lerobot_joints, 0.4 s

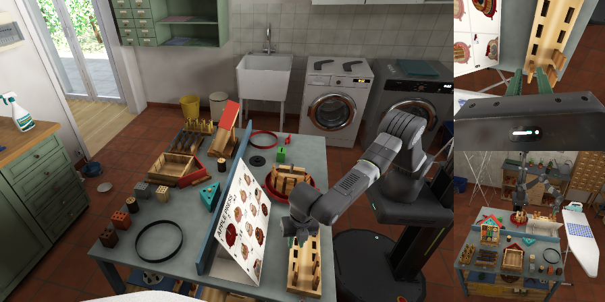R joints -44 54 49 0 78 124, 582 410 193, 1 -1 -100, -99 -17 0, 26. Torso joints 467. Base. Camera 720 960 979, 12 -80 -59, -99 -12 -4
{"j1.pos": -44.0, "j2.pos": 53.6, "j3.pos": 48.6, "j4.pos": -0.5, "j5.pos": 77.7, "j6.pos": 124.3, "grip.pos": 23, "t1.pos": 466.7, "forward.pos": 0.0, "left.pos": 0.0, "turn_left.pos": 0.0}

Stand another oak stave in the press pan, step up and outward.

{"j1.pos": -47.1, "j2.pos": 59.0, "j3.pos": 43.7, "j4.pos": -0.3, "j5.pos": 77.0, "j6.pos": 145.0, "grip.pos": 23, "t1.pos": 466.7, "forward.pos": 0.0, "left.pos": 0.0, "turn_left.pos": 0.0}
